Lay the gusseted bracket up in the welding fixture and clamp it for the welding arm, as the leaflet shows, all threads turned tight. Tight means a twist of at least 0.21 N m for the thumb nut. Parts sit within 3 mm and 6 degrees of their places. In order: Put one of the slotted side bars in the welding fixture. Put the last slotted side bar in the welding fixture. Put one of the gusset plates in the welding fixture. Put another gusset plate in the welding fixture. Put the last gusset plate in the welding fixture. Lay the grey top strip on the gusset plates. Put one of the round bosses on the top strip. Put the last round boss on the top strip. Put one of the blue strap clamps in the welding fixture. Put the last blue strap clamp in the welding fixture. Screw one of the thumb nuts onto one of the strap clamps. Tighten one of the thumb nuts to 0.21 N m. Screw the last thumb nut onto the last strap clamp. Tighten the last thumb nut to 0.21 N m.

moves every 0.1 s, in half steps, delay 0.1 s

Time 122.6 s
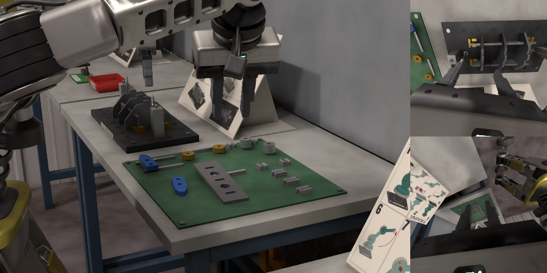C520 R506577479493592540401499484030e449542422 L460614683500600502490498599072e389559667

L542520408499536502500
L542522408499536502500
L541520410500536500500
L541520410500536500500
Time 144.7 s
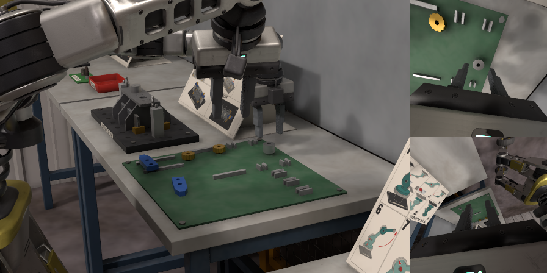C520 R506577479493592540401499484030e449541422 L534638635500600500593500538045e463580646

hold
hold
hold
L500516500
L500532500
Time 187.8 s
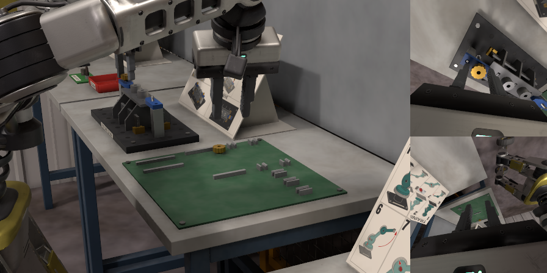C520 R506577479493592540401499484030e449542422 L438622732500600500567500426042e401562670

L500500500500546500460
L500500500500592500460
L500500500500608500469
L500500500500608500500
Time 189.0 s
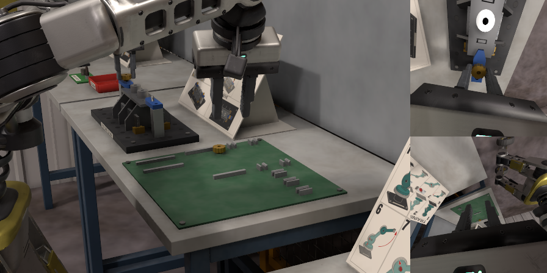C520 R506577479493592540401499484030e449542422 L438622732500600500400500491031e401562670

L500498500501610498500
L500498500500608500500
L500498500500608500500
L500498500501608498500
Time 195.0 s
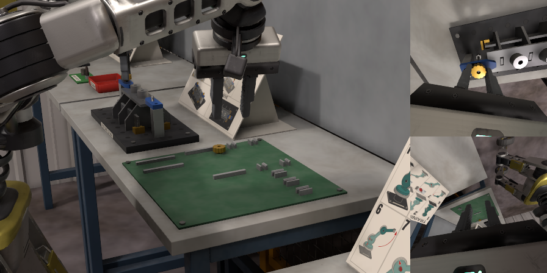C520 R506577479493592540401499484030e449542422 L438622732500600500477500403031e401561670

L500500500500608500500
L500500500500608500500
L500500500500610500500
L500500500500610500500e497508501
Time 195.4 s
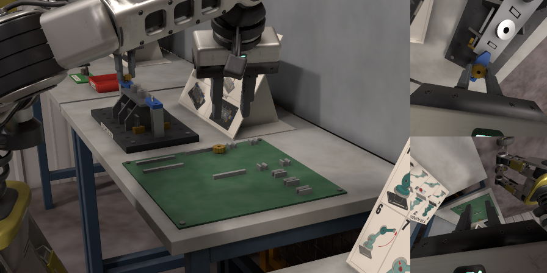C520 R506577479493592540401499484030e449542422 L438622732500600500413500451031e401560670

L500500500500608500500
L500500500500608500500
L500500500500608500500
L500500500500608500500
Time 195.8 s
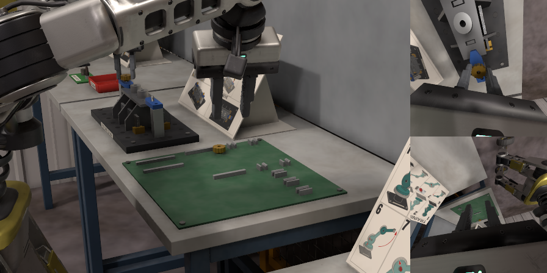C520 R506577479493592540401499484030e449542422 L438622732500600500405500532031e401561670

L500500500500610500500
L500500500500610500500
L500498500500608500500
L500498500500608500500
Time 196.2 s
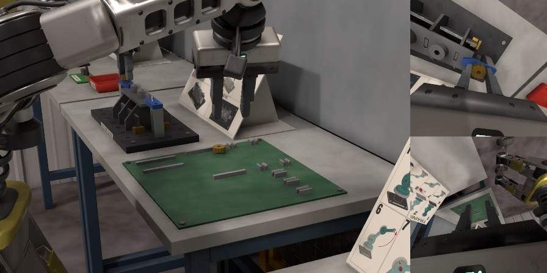C520 R506577479493592540401499484030e449542422 L438622732500600500451500587031e401561670

L500498500500608500500
L500498500500608500500
L500498500500608500500
L500498500500610500500
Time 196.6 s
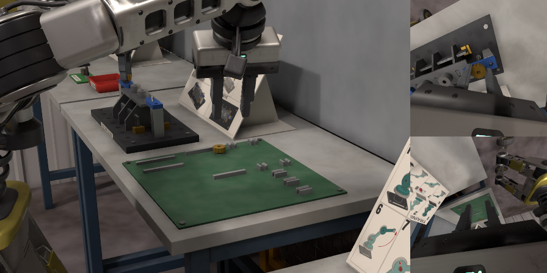C520 R506577479493592540401499484030e449542422 L438622732500600500540500591031e401561670

L500498500500610500500
L500498500500608500500
L500498500500608500500
L500498500500608500500e497508501
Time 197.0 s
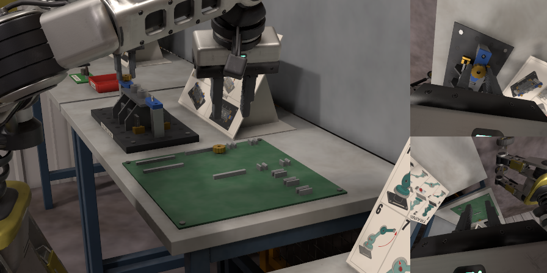C520 R506577479493592540401499484030e449542422 L438622732500600500595500531031e401561670

L500498500500608500500
L500498500500602500500
L500498500500564500500
hold
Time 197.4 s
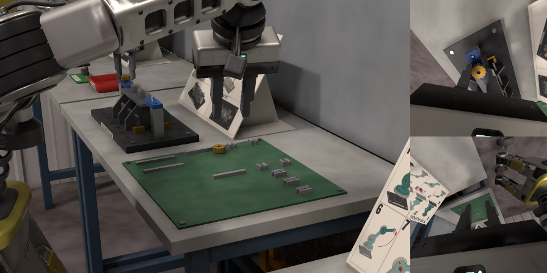C520 R506577479493592540401499484030e449542422 L438622732500600500593500464031e401562670

hold
hold
L500498500500454500511
L500498500500408500500
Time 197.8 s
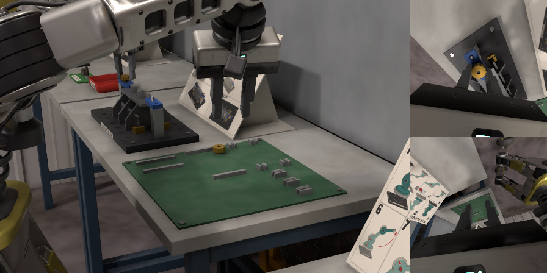C520 R506577479493592540401499484030e449542422 L438622732500600500597500477041e401562670

L500498500500392500500
L500500500500392500500
L500500500500392500500
L501500498500392500500
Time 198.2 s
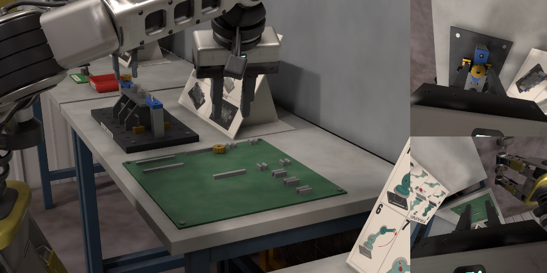C520 R506577479493592540401499484030e449542422 L438622732500600500588500547042e401562670

L501502498500392500500
L500502500500392500500
L500500500500392500500
L500500500501392498500
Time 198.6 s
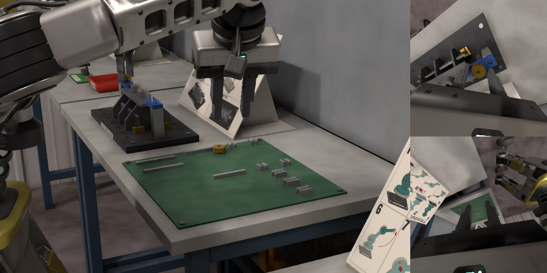C520 R506577479493592540401499484030e449542422 L438622732500600500525500597042e401561670

L500500500500392500500
L500500500500390500500
L500500500500390500500e497506501
L500498500500392500500
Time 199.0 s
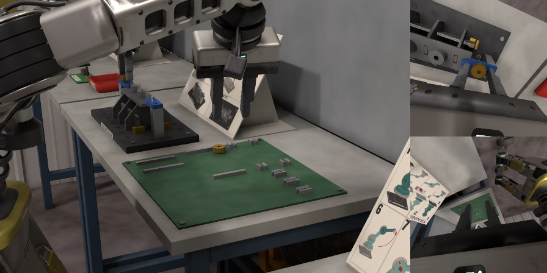C520 R506577479493592540401499484030e449542422 L438622732500600500436500577042e401561670

L500500500500392500500
L500502500500392500500
L500500500500392500500
L500498500500392500500
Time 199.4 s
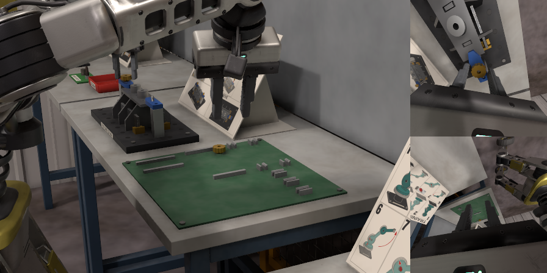C520 R506577479493592540401499484030e449542422 L438622732500600500400500505042e401561670

L500500500500392500500
L500500500500392500500
L500500500500392500500
L500500500500392500500
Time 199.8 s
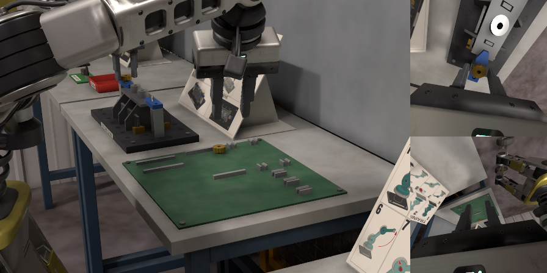C520 R506577479493592540401499484030e449542422 L438622732500600500429500430042e401561670

L500500500500392500500
L500500500500392500500
L500500500500392500500
L500500500500392500500e498504499
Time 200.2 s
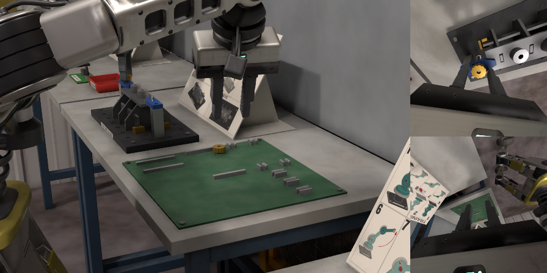C520 R506577479493592540401499484030e449542422 L438622732500600500493500400042e401560670

L500500500500390500500
L501500498500398500500
L498500499500438500500
hold
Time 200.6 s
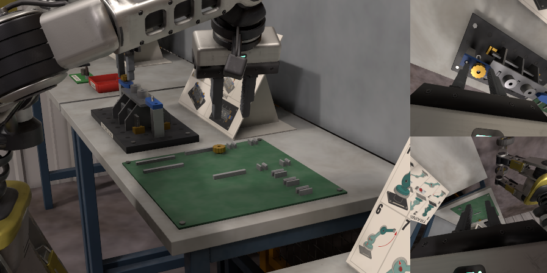C520 R506577479493592540401499484030e449542422 L438622732500600500566500425042e401561670

hold
L500500500500500500500
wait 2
L500500500500546500460
L500500500500592500460
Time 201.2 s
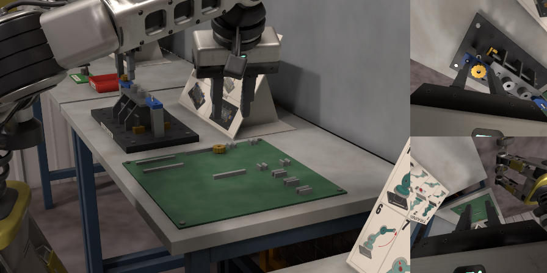C520 R506577479493592540401499484030e449542422 L438622732500600500556500417040e401560670

L500500500500608500460
L500500500500608500500
L500500500500608500500
L500500500500608500500
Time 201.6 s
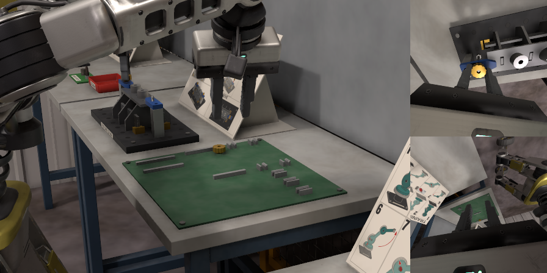C520 R506577479493592540401499484030e449542422 L438622732500600500487500401030e401560670

L500500500500610500500
L500500500500610500500
L500500500500608500500
L500500500500608500500e499508502
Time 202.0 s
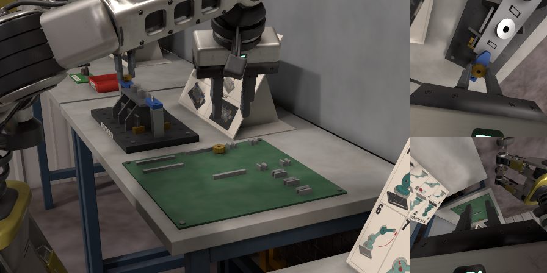C520 R506577479493592540401499484030e449542422 L438622732500600500412500452030e401560670

L500500500500608500500
L500500500500608500500
L500500500500610500500
L500500500500610500500
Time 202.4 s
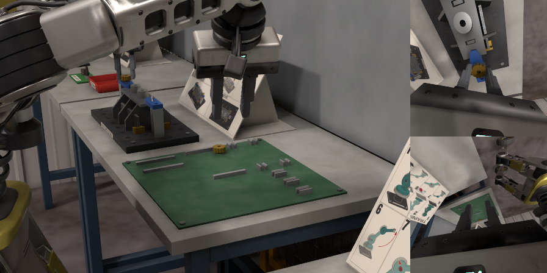C520 R506577479493592540401499484030e449542422 L438622732500600500405500532030e401561670

L500500500500608500500
L500500500500608500500
L500498500500608500500
L500498500500608500500
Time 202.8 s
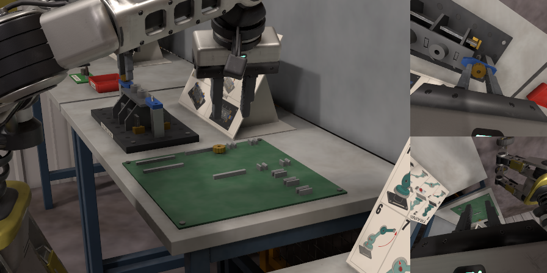C520 R506577479493592540401499484030e449542422 L438622732500600500460500592030e402561670

L500498500500610500500
L500498500500610500500
L500498500501608498500
L500498500501608498500
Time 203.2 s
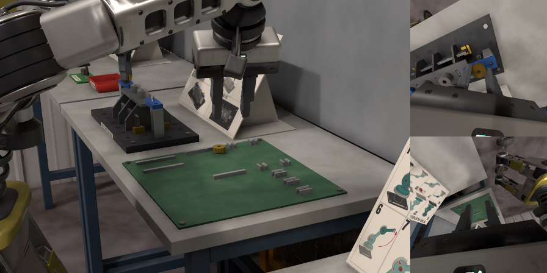C520 R506577479493592540401499484030e449542422 L438622732500600500541500591030e401561670

L500498500500608500500
L500498500502608501500e496506501
L500498500502608501500
L500498500500608500500
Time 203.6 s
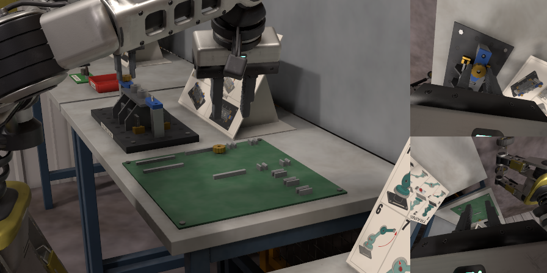C520 R506577479493592540401499484030e449542422 L438622732500600500591500541030e401561670

R500500500 L500498500500610500500
L500498500500602500500
L500498500500562500500
L500498500500522500500
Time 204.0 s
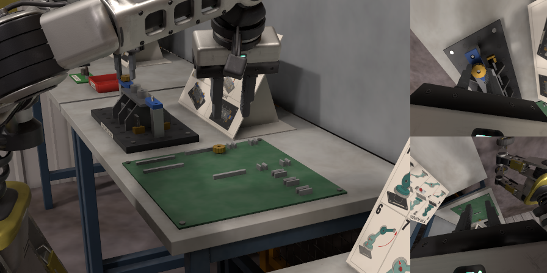C520 R506577479493592540401499484030e449542422 L438622732500600500594500466030e401562670

hold
hold
L500498500500456500512
L500498500500412500500
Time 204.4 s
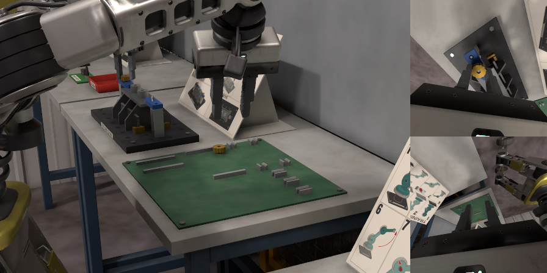C520 R506577479493592540401499484030e449542422 L438622732500600500597500475039e401562670

L500498500500398500500
L500500500500396500500
L500500500500396500500
L500500500500398500500
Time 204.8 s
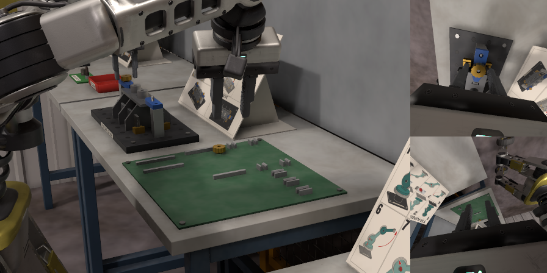C520 R506577479493592540401499484030e449542422 L438622732500600500586500551042e401561670

L500500500500398500500
L500502500500398500500
L500500500500398500500
L500500500501398498500e495506503
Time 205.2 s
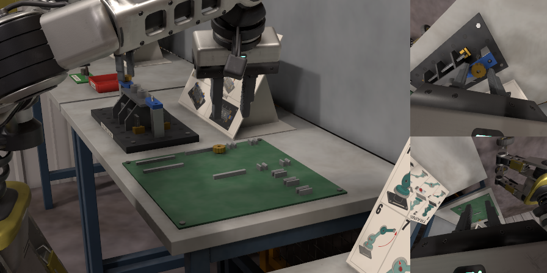C520 R506577479493592540401499484030e449542422 L438622732500600500524500597042e401561670

L500500500501396498500
L502500501500396500500
L500500500499398502500
L500500500500398500500
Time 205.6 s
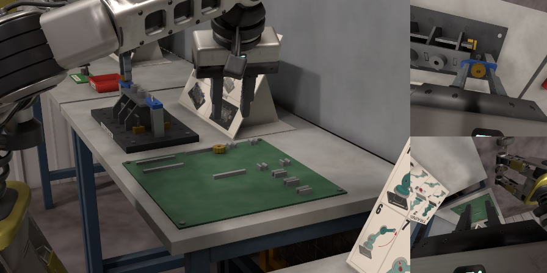C520 R506577479493592540401499484030e449542422 L438622732500600500457500590042e401562670

L500500500500398500500
L500500500500398500500
L500500500500398500500
L500500500500398500500
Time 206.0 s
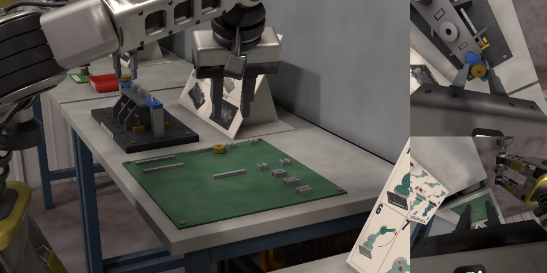C520 R506577479493592540401499484030e449542422 L438622732500600500403500524042e401561670

L500500500500396500500
L500500500500396500500
L500500500500398500500
L500500500500398500500
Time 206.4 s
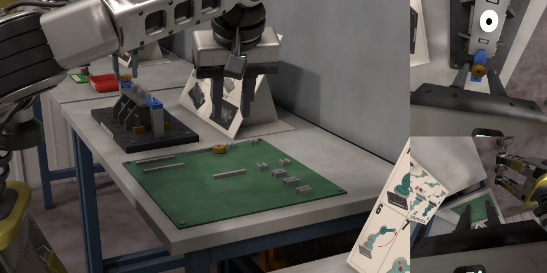C520 R506577479493592540401499484030e449542422 L438622732500600500415500448042e402561670

L500500500500398500500
L500500500500398500500
L501500498500398500500
L500500500500404500500
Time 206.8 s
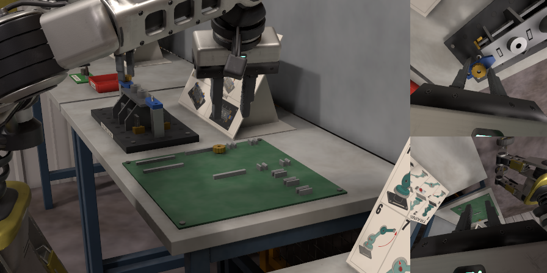C520 R506577479493592540401499484030e449542422 L438622732500600500477500403042e401560670

L500502500500440500500
L500506500
L498504499500498500500
hold
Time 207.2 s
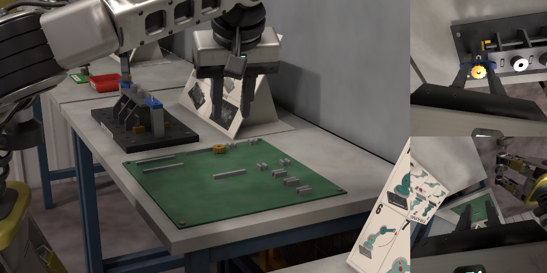C520 R506577479493592540401499484030e449542422 L438623732500600500503500400042e402560670

L500500500
hold
L500500500500506500460
L500500500500540500460
L500500500500576500462e497508501
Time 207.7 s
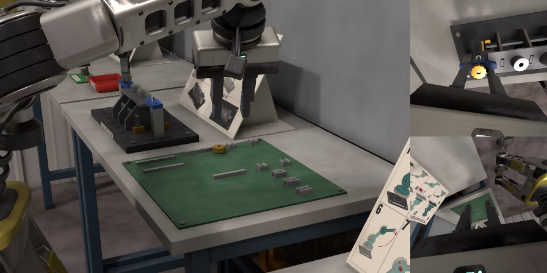C520 R506577479493592540401499484030e449542422 L438623732500600500497500400031e402560670

L500500500500592500500
L500500500500596500500
L500500500500596500500
L500500500500596500500
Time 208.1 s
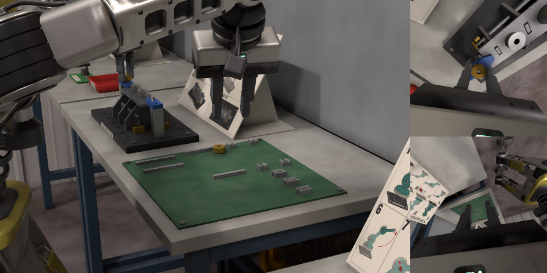C520 R506577479493592540401499484030e449542422 L438623732500600500433500425031e401561670

L500500500500596500500
L500500500500590500500
L500500500500568500500
L500500500500544500500
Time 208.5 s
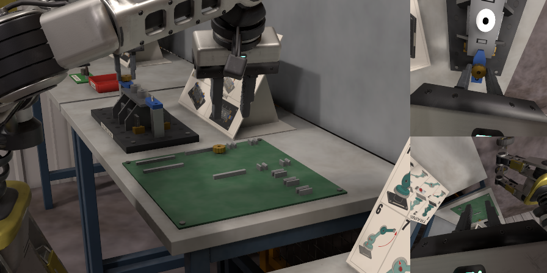C520 R506577479493592540401499484030e449542422 L438623732500600500402500478031e401561670

L500500500500534500500
L500500500500532500500
L500500500500530500500
L500500500500530500500
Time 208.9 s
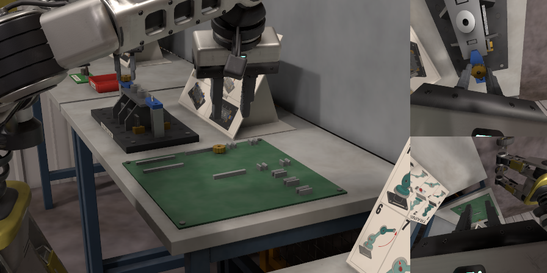C520 R506577479493592540401499484030e449542422 L438623732500600500400500509031e401561670

L500500500500532500500
L500500500500532500500
L500500500500498500500
hold
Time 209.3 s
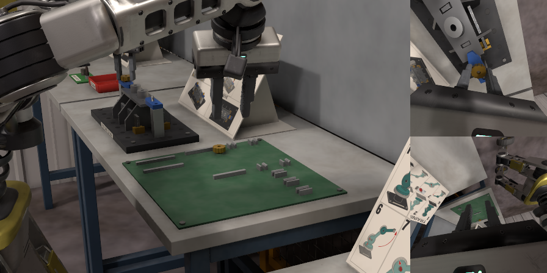C520 R506577479493592540401499484030e449542422 L438623732500600500405500532031e401561670

hold
hold
hold
L500500500500540500500
L500500500500580500500
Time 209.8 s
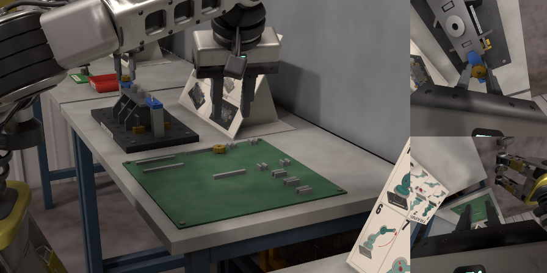C520 R506577479493592540401499484030e449542422 L438623732500600500403500526031e401561670

L500500500500594500500
L500500500500594500500
L500500500500594500500
L500500500500594500500
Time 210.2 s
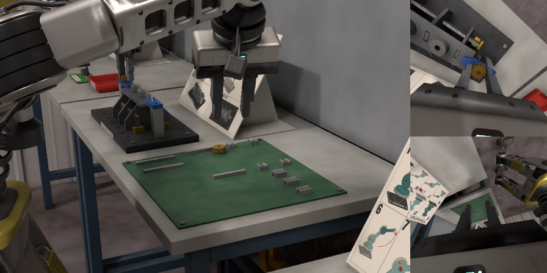C520 R506577479493592540401499484030e449542422 L438623732500600500447500585031e402561670

L500500500500594500500
L500500500500590500500
L500500500500570500500
L500500500500546500500
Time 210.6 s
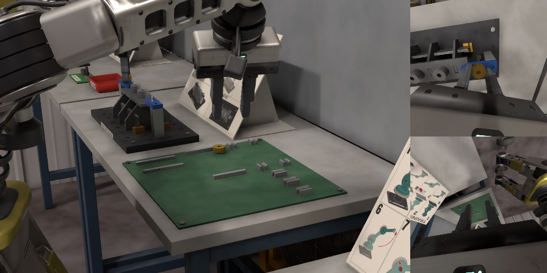C520 R506577479493592540401499484030e449542422 L438623732500600500512500599030e402561670

L500500500500492500500
hold
hold
hold
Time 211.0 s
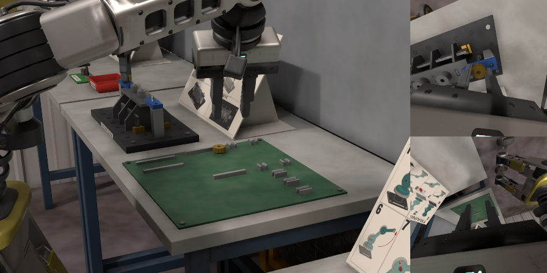C520 R506577479493592540401499484030e449542422 L438623732500600500514500599030e402561670

hold
L500500500500528500500
L500500500500560500500
L500500500500574500500
L500500500500576500500
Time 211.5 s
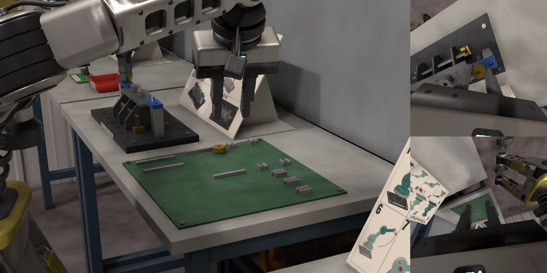C520 R506577479493592540401499484030e449542422 L438623732500600500534500594030e402561670

L500500500500576500500
L500500500500572500500
L500500500500546500500
hold
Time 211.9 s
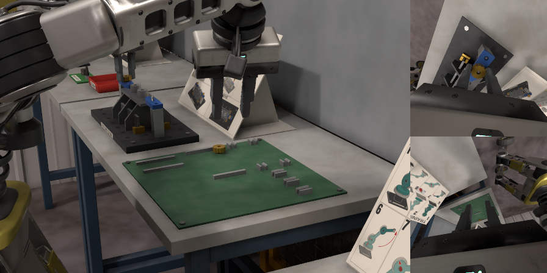C520 R506577479493592540401499484030e449542422 L438623732500600500580500560032e401561670

hold
L500500500500502500515
hold
hold
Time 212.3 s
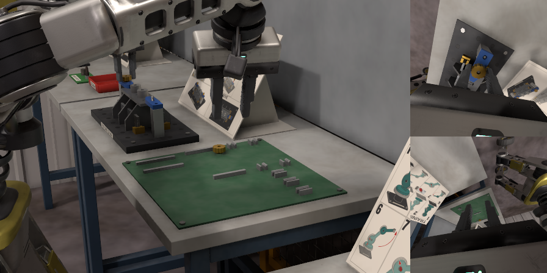C520 R506577479493592540401499484030e449542422 L438623732500600500582500557046e401561670

hold
L500496500
L500476500
L504456495500496500500
L519450473500484500500
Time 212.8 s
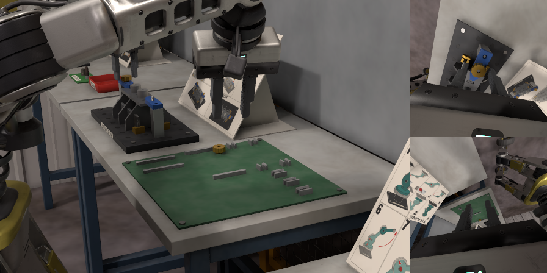C520 R506577479493592540401499484030e449542422 L438619732500600500582500557046e401560670

L538454447500470500500
L552476430500460500500e475484494
L559502422498454499500
L560518418498452499500
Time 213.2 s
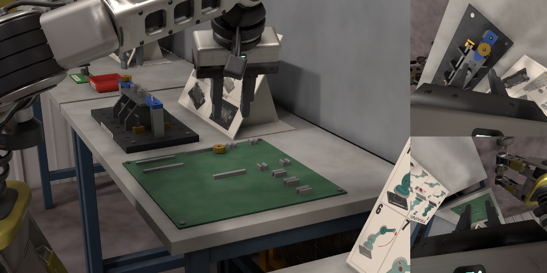C520 R506577479493592540401499484030e449542422 L446612722500600501569499573046e396556669

L560524418498452499500
L559524420500452500500
L559526420500452500500
L559526420498452499500
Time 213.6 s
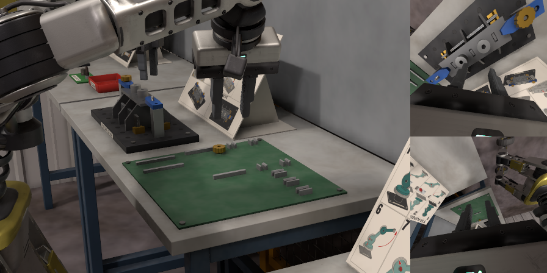C520 R506577479493592540401499484030e449542422 L459616704500600501538500592046e396555668

L561524421498452499500
L561524421500452500500
L559526420500452500500
L559526420499452497500
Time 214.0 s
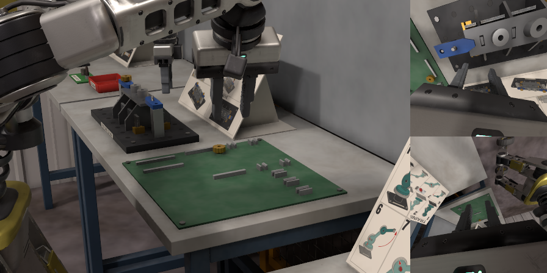C520 R506577479493592540401499484030e449542422 L474622683499600500498500600046e405563670

L559524420499452497500
L559524420500452500500
L561524421500452500500
L561524421500452500500e567546488
